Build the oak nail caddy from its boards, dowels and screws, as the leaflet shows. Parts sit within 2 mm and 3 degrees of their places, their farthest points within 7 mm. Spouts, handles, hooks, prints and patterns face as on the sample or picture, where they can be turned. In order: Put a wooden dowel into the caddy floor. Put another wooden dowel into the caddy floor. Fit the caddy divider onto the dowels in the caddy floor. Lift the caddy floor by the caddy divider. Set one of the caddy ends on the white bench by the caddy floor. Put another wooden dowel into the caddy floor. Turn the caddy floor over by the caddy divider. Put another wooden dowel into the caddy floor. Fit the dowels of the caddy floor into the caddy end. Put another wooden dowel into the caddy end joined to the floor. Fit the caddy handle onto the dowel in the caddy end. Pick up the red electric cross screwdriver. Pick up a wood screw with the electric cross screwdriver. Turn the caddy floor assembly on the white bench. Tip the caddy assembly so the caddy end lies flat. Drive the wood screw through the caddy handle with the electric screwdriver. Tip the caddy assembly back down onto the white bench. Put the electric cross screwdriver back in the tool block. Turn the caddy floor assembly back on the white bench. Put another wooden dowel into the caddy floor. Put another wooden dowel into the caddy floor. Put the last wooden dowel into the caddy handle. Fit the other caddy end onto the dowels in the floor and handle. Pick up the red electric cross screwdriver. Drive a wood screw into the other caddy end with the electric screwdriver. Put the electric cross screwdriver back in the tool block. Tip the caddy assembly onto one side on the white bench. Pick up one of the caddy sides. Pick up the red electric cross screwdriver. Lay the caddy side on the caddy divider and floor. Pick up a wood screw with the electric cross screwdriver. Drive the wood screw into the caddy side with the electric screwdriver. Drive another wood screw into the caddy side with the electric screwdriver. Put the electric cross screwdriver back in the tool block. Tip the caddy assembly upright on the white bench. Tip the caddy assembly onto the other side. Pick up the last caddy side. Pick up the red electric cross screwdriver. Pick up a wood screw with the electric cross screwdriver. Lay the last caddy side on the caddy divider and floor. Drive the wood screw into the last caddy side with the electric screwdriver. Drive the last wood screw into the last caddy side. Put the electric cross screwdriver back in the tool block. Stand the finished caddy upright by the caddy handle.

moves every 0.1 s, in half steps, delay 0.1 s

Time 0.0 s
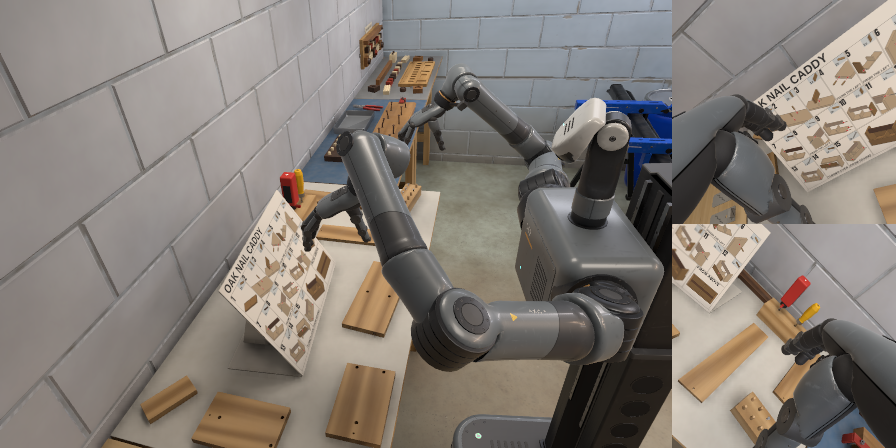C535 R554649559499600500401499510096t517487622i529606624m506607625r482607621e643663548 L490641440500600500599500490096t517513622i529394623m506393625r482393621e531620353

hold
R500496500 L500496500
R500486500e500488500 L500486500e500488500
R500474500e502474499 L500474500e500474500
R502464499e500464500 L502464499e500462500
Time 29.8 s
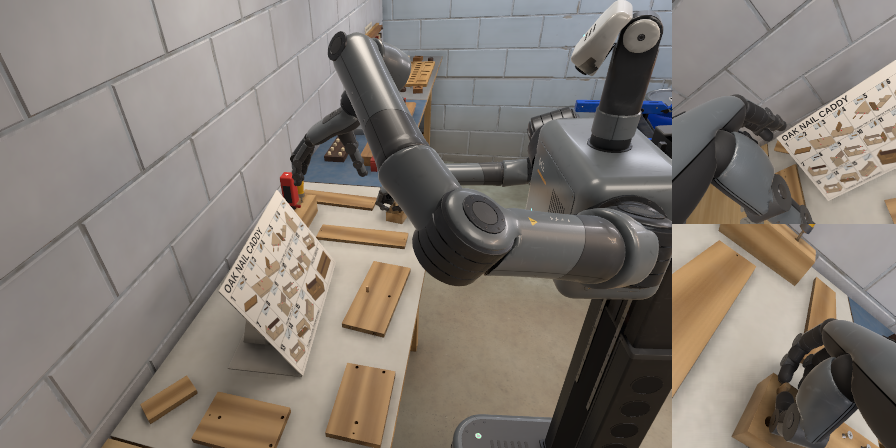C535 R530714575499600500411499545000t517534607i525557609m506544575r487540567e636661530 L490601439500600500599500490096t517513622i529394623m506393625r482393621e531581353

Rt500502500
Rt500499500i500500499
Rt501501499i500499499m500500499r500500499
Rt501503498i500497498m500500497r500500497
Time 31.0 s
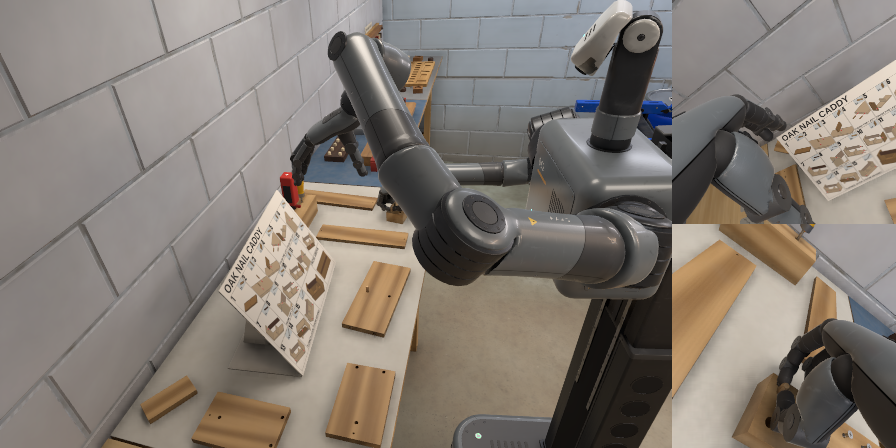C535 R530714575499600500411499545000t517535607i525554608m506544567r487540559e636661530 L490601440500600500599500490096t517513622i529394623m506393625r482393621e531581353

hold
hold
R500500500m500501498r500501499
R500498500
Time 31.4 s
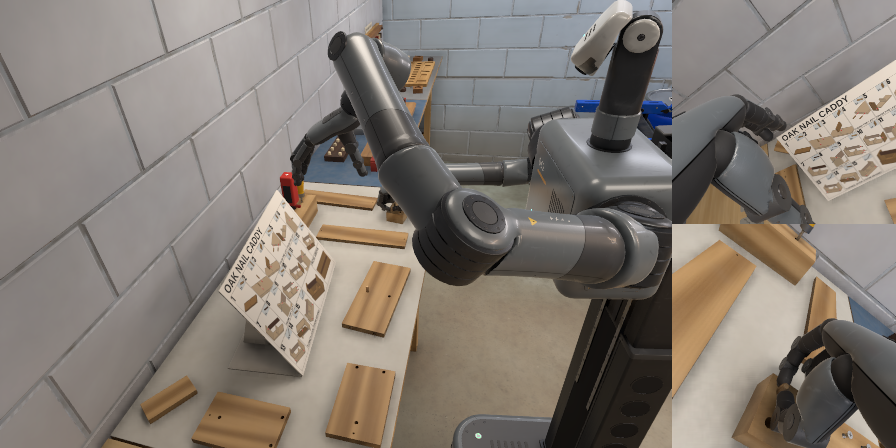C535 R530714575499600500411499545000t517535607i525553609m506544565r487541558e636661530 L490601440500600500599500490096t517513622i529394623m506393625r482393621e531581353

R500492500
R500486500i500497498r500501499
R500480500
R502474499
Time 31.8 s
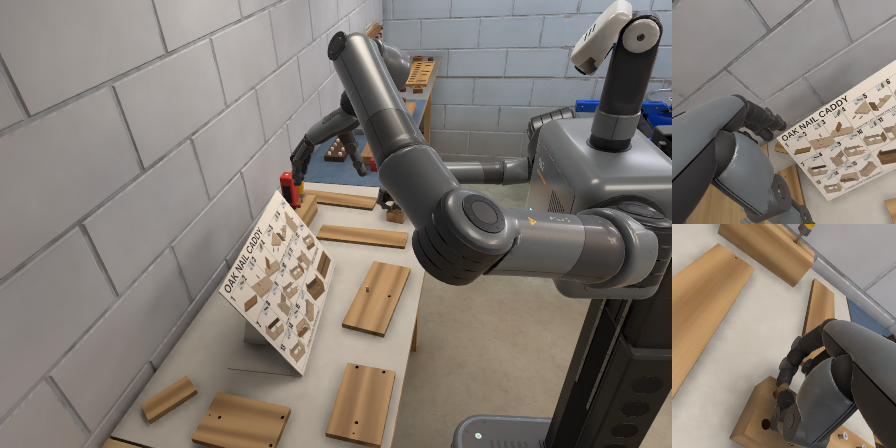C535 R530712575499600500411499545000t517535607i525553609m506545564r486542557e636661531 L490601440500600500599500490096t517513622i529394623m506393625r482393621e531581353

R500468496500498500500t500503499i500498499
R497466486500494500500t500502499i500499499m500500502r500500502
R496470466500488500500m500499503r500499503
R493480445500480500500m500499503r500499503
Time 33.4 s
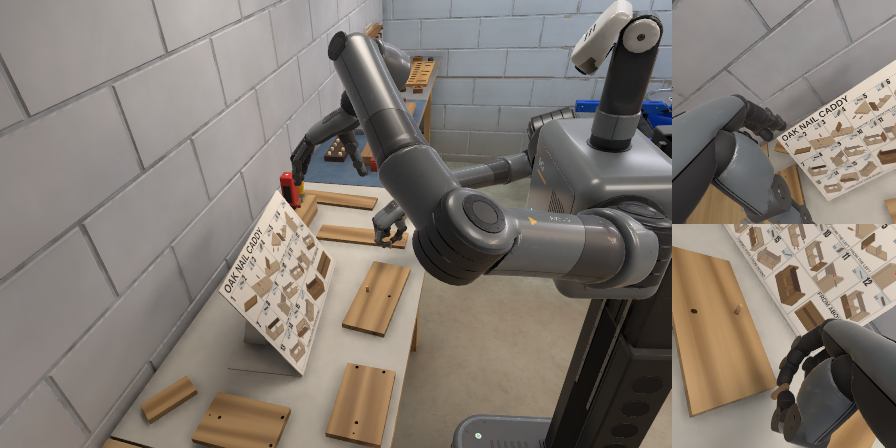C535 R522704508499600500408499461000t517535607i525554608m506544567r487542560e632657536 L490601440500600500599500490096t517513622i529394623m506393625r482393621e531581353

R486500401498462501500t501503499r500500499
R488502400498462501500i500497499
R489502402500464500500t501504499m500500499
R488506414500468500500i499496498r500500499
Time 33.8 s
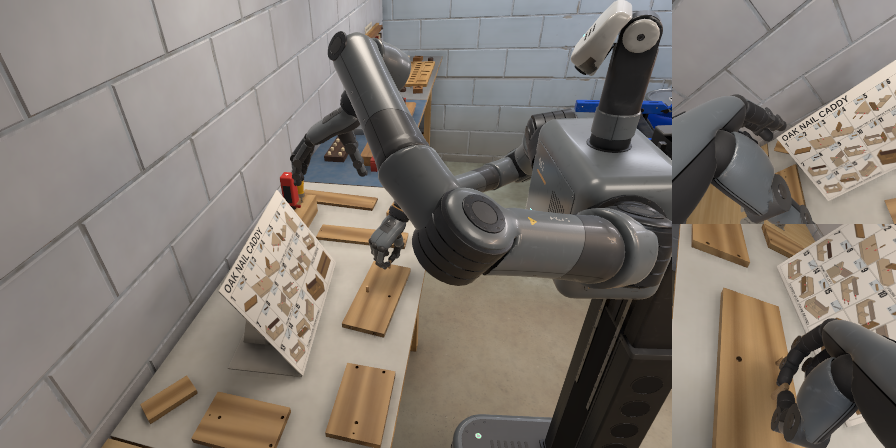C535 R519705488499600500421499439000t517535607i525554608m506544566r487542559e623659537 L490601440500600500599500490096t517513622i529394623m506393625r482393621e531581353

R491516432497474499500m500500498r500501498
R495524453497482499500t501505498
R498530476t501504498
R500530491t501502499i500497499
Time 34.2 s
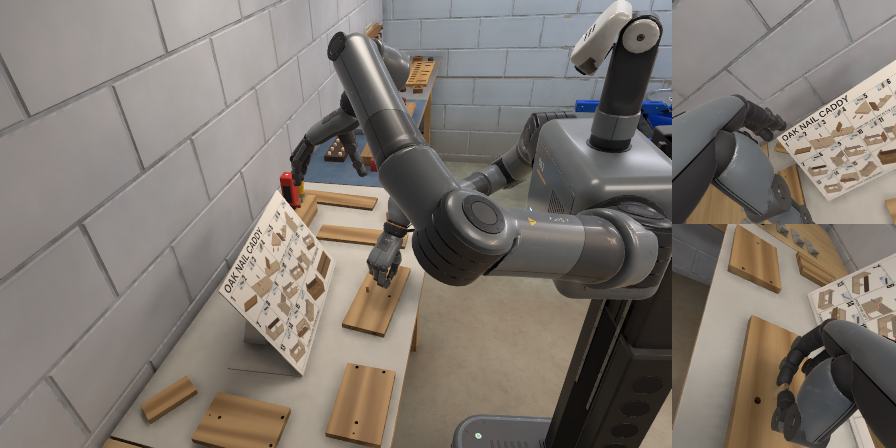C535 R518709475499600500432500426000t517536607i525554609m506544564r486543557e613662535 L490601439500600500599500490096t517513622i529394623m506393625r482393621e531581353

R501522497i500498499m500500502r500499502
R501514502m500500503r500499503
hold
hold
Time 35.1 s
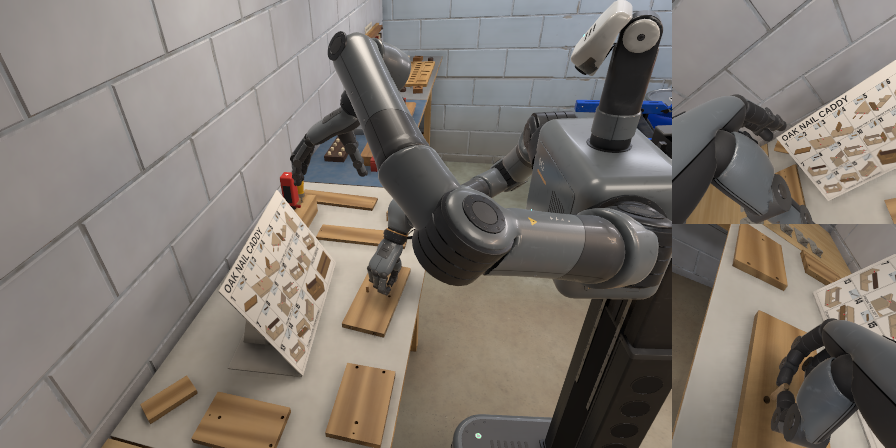C535 R517713475499600497433497426000t517535607i525554609m506544568r487542561e613663534 L490601440500600500599500490096t517513622i529394623m506393625r482393621e531581353

R499510503489498497500
R498510501490498498500
R498510501
R500510500497500499500
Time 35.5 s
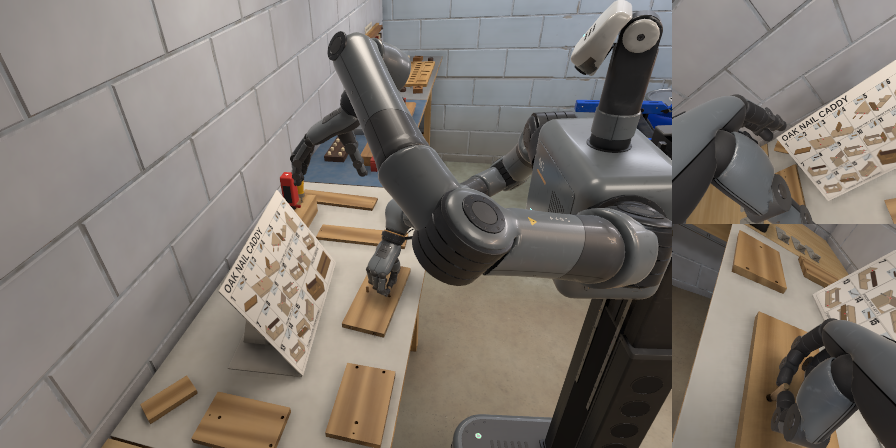C535 R517716475501599490433493426000t517535607i525554609m506544568r487542561e613663534 L490601440500600500599500490096t517513622i529394623m506393625r482393621e531581353

R502510499
R502508499
hold
Ri500499500m500499501
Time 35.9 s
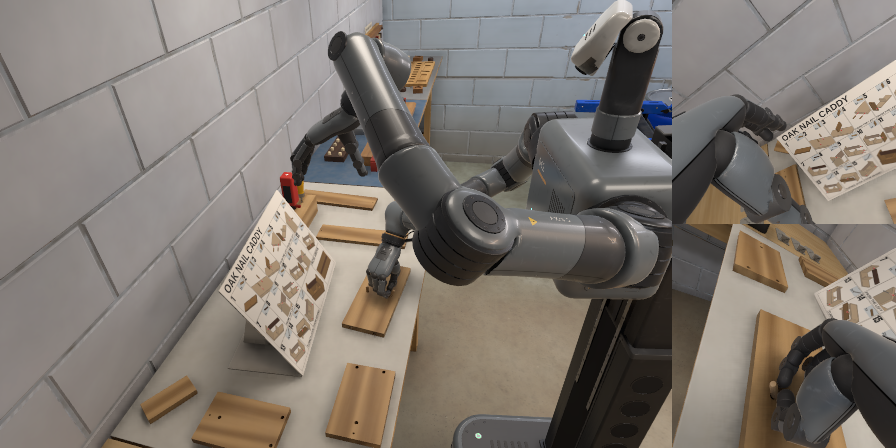C535 R517717475502599489433493426000t517537607i524552608m506544568r487542561e613664533 L490601440500600500599500490096t517513622i529394623m506393625r482393621e531581353

R500500500t500501500i500499500
Rt500503501i500498501m500500507r500499506
Rt500498501i501506501m500500506r500499505
Rt500492501i501511501r500499505
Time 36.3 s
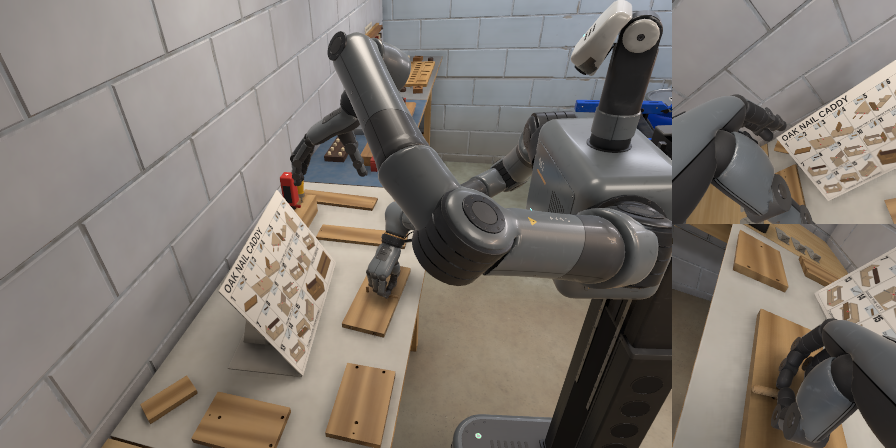C535 R517717475502599489433493426000t517538607i524551608m506543570r487541562e613664533 L490601440500600500599500490096t517513622i529394623m506393625r482393621e531581353

hold
hold
hold
Ri500501500
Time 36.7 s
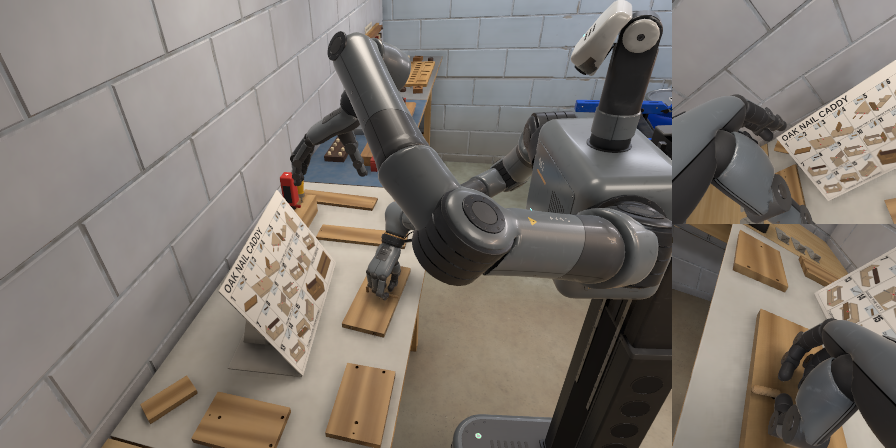C535 R517717475502599489433493426006t517530608i525562609m506544575r487540567e613664533 L490601440500600500599500490096t517513622i529394623m506393625r482393621e531581353

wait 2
R500498500
R500490500
R500480500
R499470498
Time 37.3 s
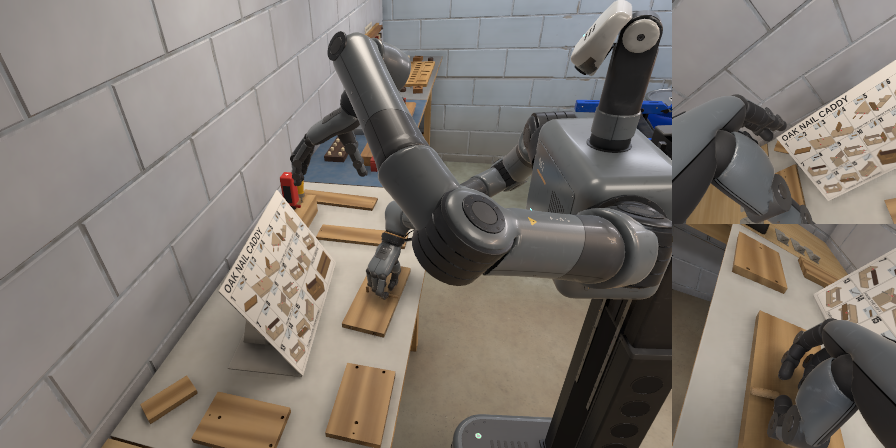C535 R517715475502599489433493426007t517530608i525563609m506544575r487540567e613663534 L490601440500600500599500490096t517513622i529394623m506393625r482393621e531581353

R497466495503500501500
R492474484508500502500
R486486474514500504500
R483500473514500504500
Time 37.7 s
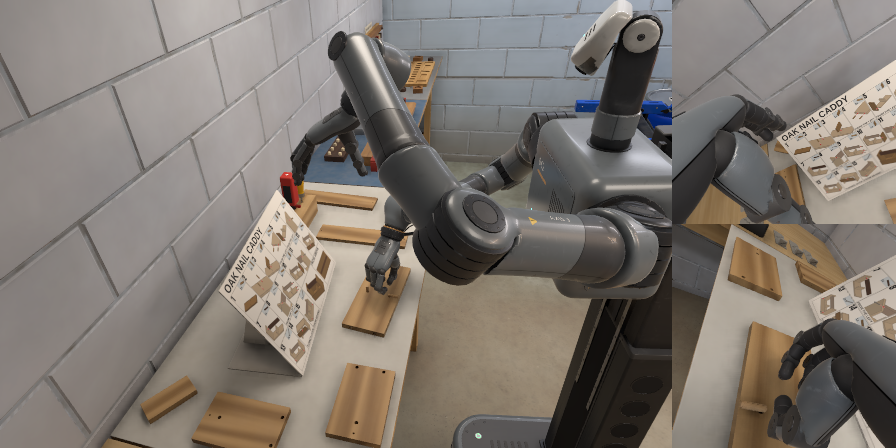C535 R515710472500600495433496426007t517530608i525563609m506544575r487540567e610663533 L490601440500600500599500490096t517513622i529394623m506393625r482393621e531581353

R486510478511500503500
R493518488
R498524496
R502528499500500500500
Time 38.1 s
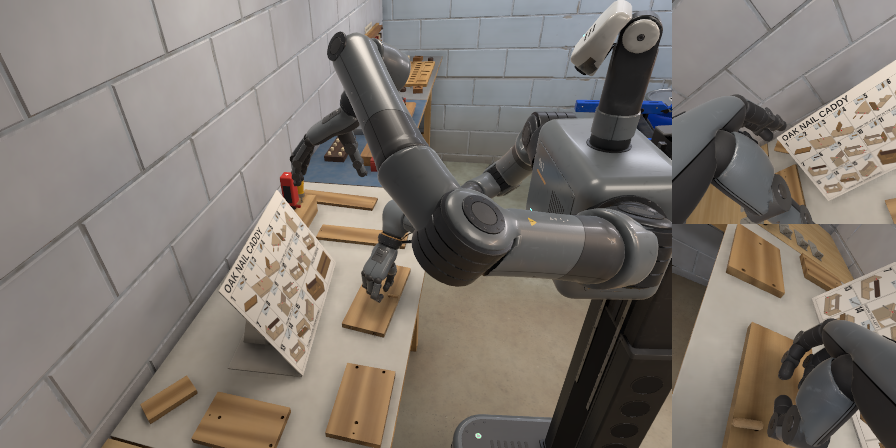C535 R513713469499600499433499426007t517530608i525563609m506544575r487540567e607666531 L490601440500600500599500490096t517513622i529394623m506393625r482393621e531581353

R500526500
R500524500
R500522500
R502518499
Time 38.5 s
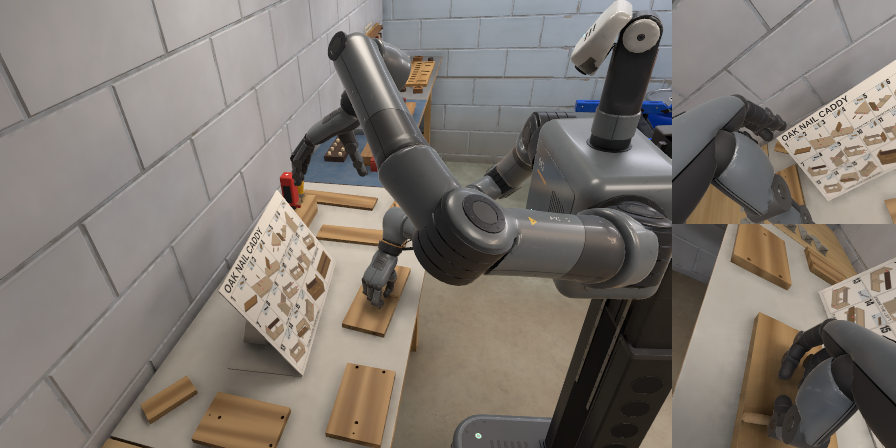C535 R513719469499600500433499426007t517530608i525563609m506544575r487540567e608667530 L490601440500600500599500490096t517513622i529394623m506393625r482393621e531581353

R500514500
R503512501
R503510501
hold
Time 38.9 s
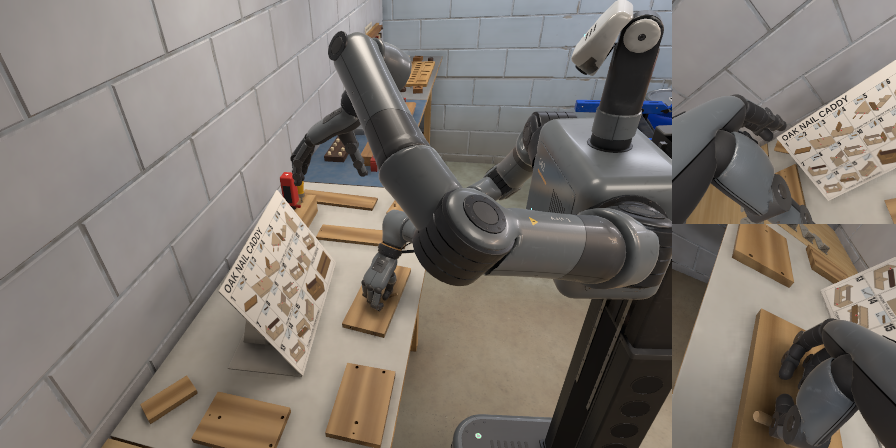C535 R513720469498600500433499426005t517531607i525562609m506544575r487540567e607667529 L490601439500600500599500490096t517513622i529394623m506393625r482393621e531581353

hold
Rt501498501
R503506501
R501500502500500500500t502498502
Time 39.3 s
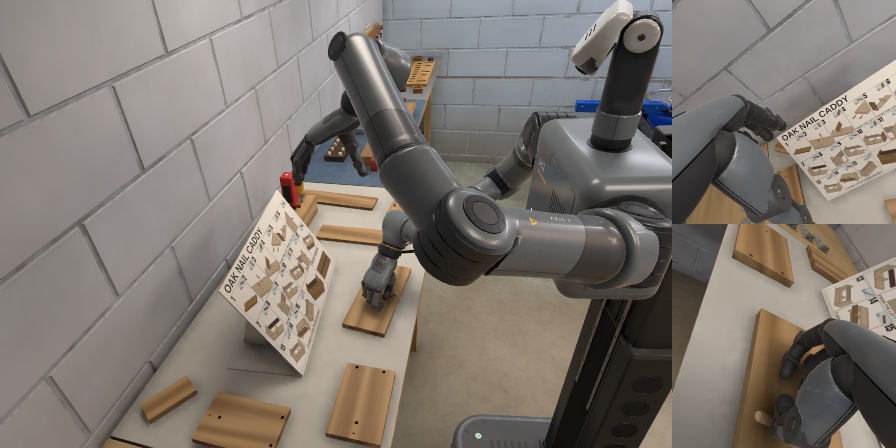C535 R513720469498600500433499425005t517531607i525562609m506544575r487540567e607667529 L490601439500600500599500490096t517513622i529394623m506393625r482393621e531581353

R500488500
R500474500t501498501
R500470500
R500476500t499501499e500500500
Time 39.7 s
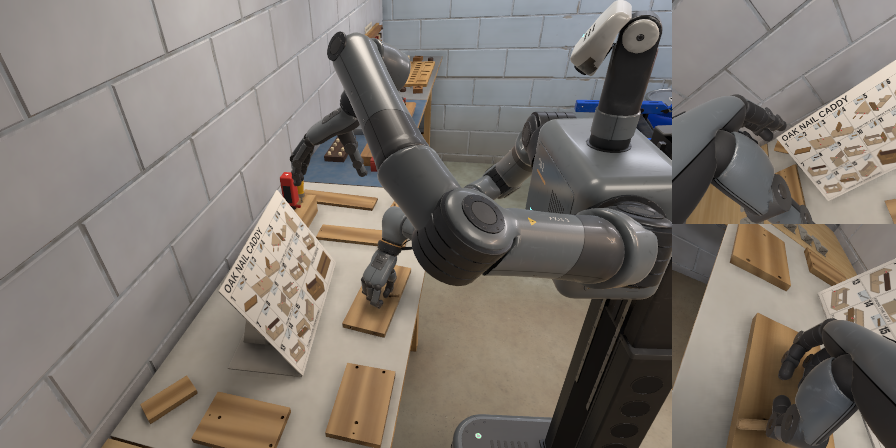C535 R513716469498600500433499425007t518529608i525563609m506544575r487540567e607666530 L490601440500600500599500490096t517513622i529394623m506393625r482393621e531581353

R500486500
hold
hold
hold
R500496500
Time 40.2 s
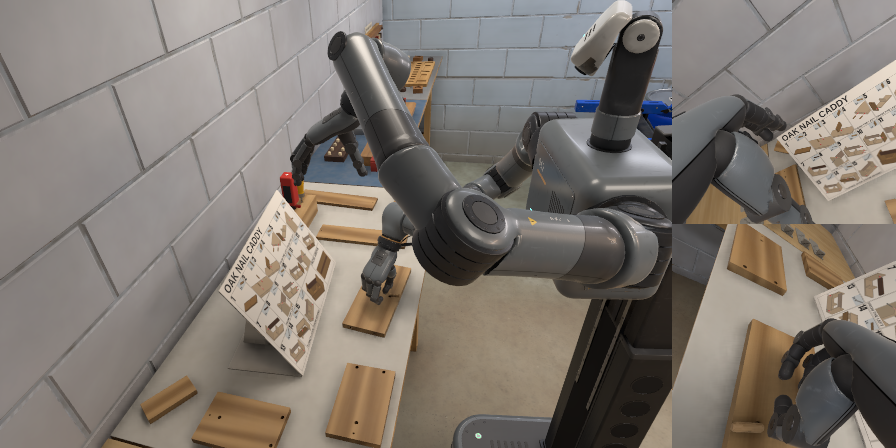C535 R513714469498600500433499425006t517530608i525563609m506544575r487540567e607667530 L490601440500600500599500490096t517513622i529394623m506393625r482393621e531581353

R503494501
R504496500
R504498500
R503500501
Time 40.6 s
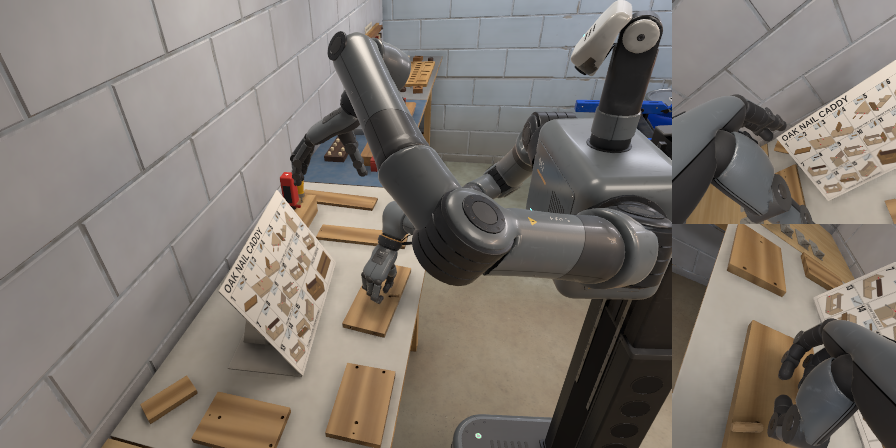C535 R514713469498600500433499425006t517530608i525563609m506544575r487540567e608666530 L490601440500600500599500490096t517513622i529394623m506393625r482393621e531581353

R503502501
hold
R500502500
hold
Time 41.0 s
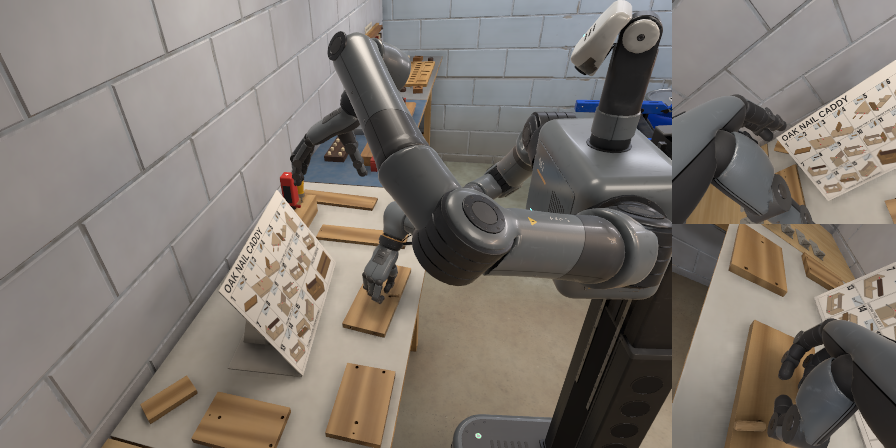C535 R514713469498600500433499425006t517530608i525563609m506544575r487540567e608666530 L490601440500600500599500490096t517513622i529394623m506393625r482393621e531581353

hold
R499504498
R502508499500502500500
R502516499
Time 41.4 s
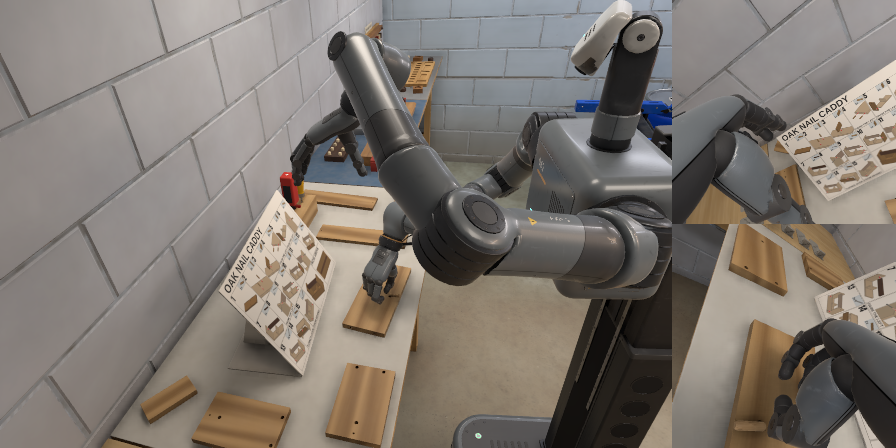C535 R514714469498600500433499426006t517530608i525563609m506544575r487540567e608667530 L490601440500600500599500490096t517513622i529394623m506393625r482393621e531581353

R504522498
R504524500
R503522501
R502518499
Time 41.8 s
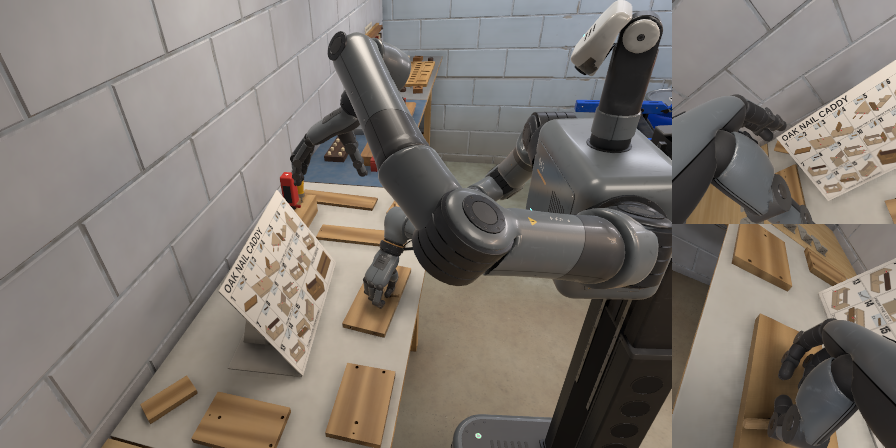C535 R514719469498600500433499426006t517530608i525563609m506544575r487540567e609667529 L490601440500600500599500490096t517513622i529394623m506393625r482393621e531581353

R503514501
R504514503
R504514503t501498501
Rt501497502
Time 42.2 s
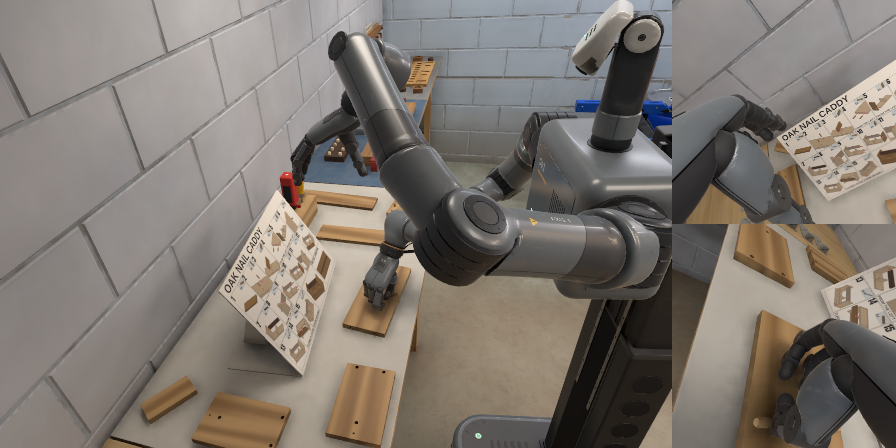C535 R514720469498600500433499426004t516532606i525563609m506544575r487540567e608668529 L490601439500600500599500490096t517513622i529394623m506393625r482393621e531581353

Rt502496502
hold
Rt502496502
Rt503495502
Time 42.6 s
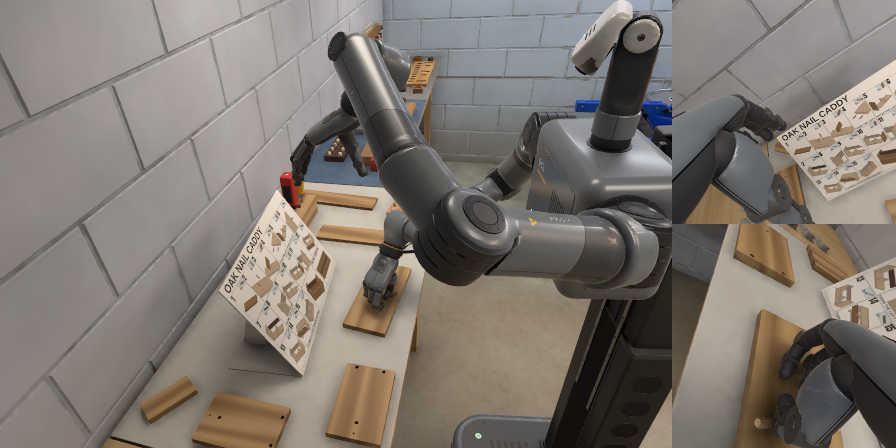C535 R514720469498600500433499426004t516532606i525562609m506544575r487540567e608668529 L490601439500600500599500490096t517513622i529394623m506393625r482393621e531581353

R505508502t503495503
R503500501
R502488499
R500474500499500503500
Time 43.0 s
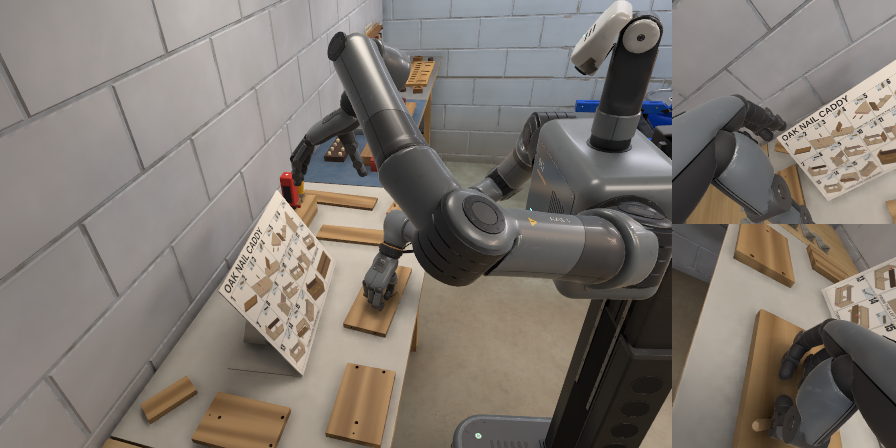C535 R514719469499600500433499426008t518529609i525563609m506544575r487540567e608667529 L490601440500600500599500490096t517513622i529394623m506393625r482393621e531581353

R499470498t500500499
R499476498t499502499
R500486500
Rt499502499
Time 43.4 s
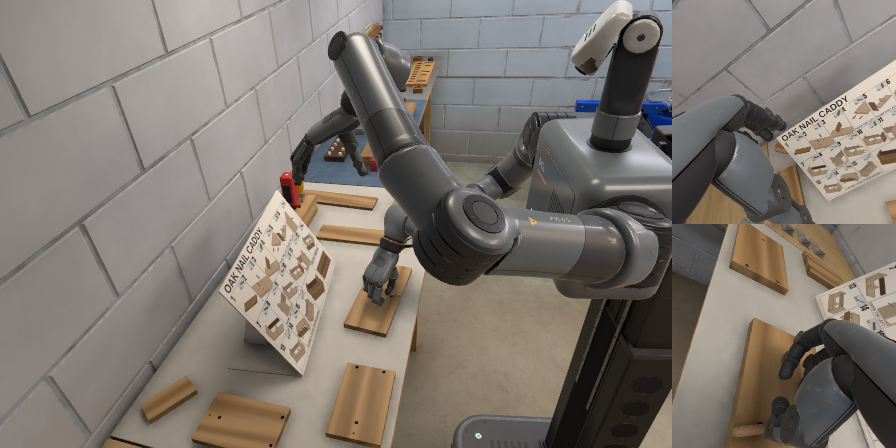C535 R514714468497600500433498426008t518528608i525563609m506544575r487540567e608667530 L490601440500600500599500490096t517513622i529394623m506393625r482393621e531581353

hold
hold
R501498502
R503496501
R504496500499500498500
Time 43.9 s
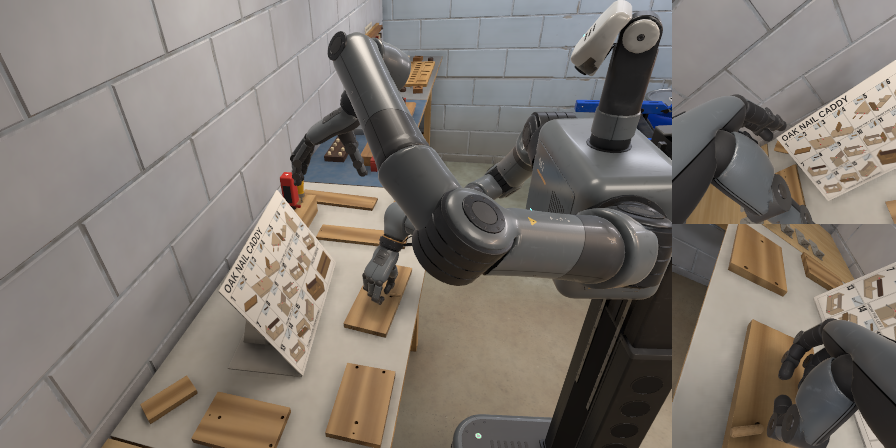C535 R514713469498600500433498426007t518530608i525563609m506544575r487540567e608666530 L490601440500600500599500490096t517513622i529394623m506393625r482393621e531581353

R504498500
hold
R502502499
hold
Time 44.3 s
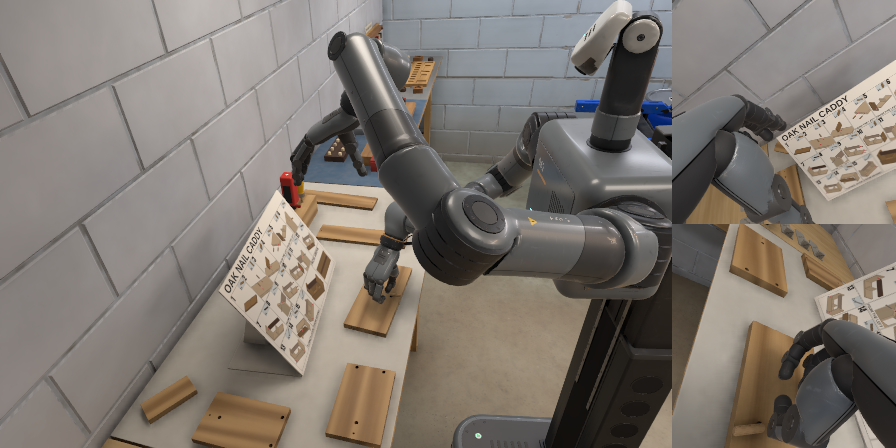C535 R515713469498600499433498426007t518530608i525563609m506544575r487540567e609666531 L490601440500600500599500490096t517513622i529394623m506393625r482393621e531581353

hold
hold
R500506500
R501510502
R501516502
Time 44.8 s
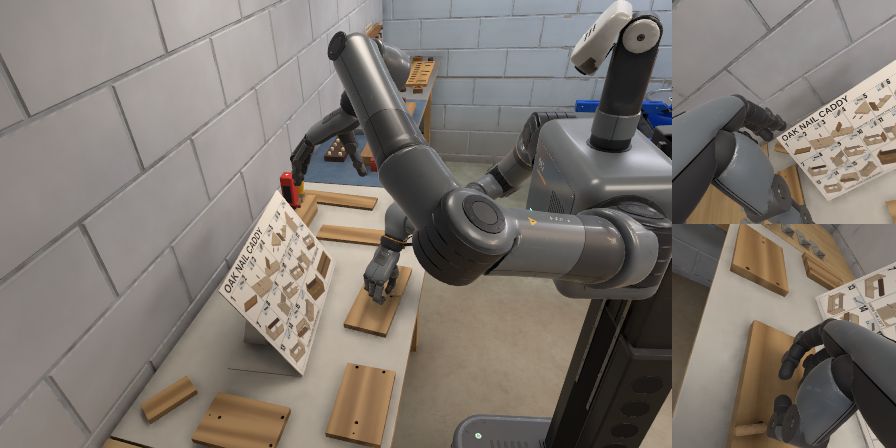C535 R515714469498600499433498426007t518530608i525563609m506544575r487540567e609666530 L490601440500600500599500490096t517513622i529394623m506393625r482393621e531581353

R504522503
R505524502
R503522501
R502520499
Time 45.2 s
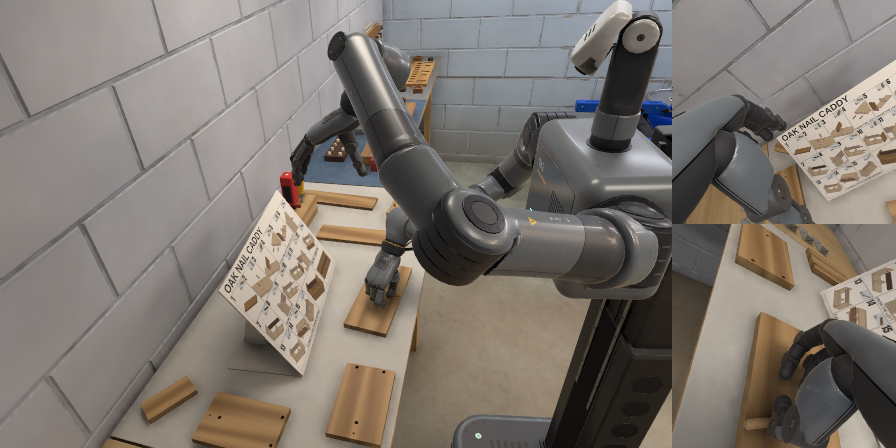C535 R515719469498600499433498426007t518530608i525563609m506544575r487540567e610667530 L490601440500600500599500490096t517513622i529394623m506393625r482393621e531581353

R503518501
hold
R504518503t500498502
hold
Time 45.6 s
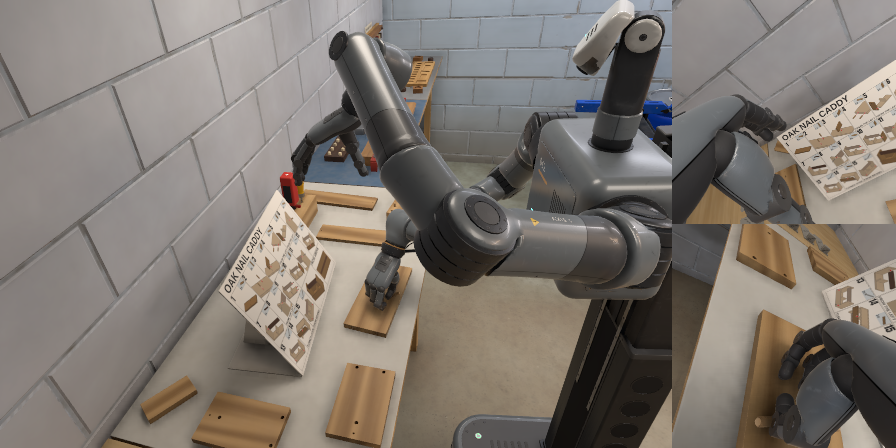C535 R515720469498600500433499426005t516532606i525563609m506544575r487540567e609667529 L490601439500600500599500490096t517513622i529394623m506393625r482393621e531581353

hold
Rt502496503
hold
Rt503495503
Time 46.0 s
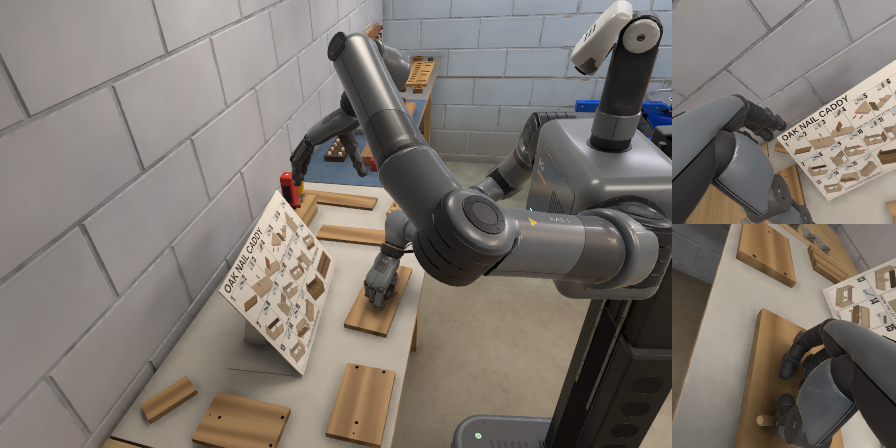C535 R515720469498600500433499425004t515532607i525562609m506544575r487540567e609667529 L490601439500600500599500490096t517513622i529394623m506393625r482393621e531581353

R505508502t504495503
R503502501
R502490499t504495503
R502476499t503495502
